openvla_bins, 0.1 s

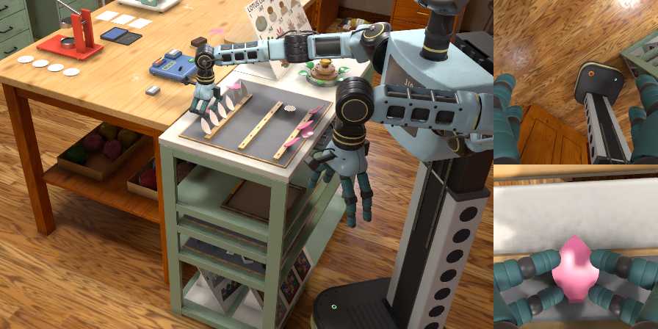R -140 -169 2021, -3 81 59, 47 -51 72, 22, tips 19 -19 108, 19 19 108, -19 19 108, -19 -19 108. L 182 66 1156, -3 81 59, -48 -53 70, 112, tips 19 66 131, 19 -66 131, -19 -66 131, -19 66 131. Base. Camera 1918, 3 -81 -59

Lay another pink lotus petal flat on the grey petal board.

128 127 128 128 128 128 18 128 128 128 128 128 128 128 128 128 128 128 128 128 128 128 128 128 128 255 128 128 128 128 128 128 128 128 128 128 128 128 128 128 128
